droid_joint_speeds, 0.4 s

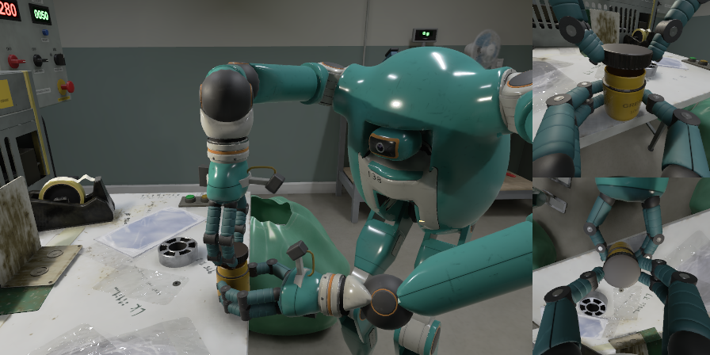R joints 118 34 -76 58 -87 91 -159, 629 -43 90, 1 0 -100, 87 49 1, 44, tips 0 -32 145, 12 30 147, -12 30 147. L joints 93 49 -90 79 -137 -25 -56, 629 -37 27, 35 -93 -14, -93 -36 1, 45, tips 0 34 145, 12 -28 146, -12 -28 146. Torso joints 374. Camera 950 335 381, -69 -65 -33, -68 73 -1

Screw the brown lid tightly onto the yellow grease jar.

[-0.03, 0.00, -0.01, 0.01, -0.02, -0.03, 0.00, 0.77, 0.000, 0.000, 0.000, 0.000, 0.000, 0.000, 0.000, 0.000, 0.000, 0.00, 0.00, 0.00, 0.00, 0.00, 0.00, 0.00, 0.76, 0.000, 0.000, 0.000, 0.000, 0.000, 0.000, 0.000, 0.000, 0.000, 0.000]
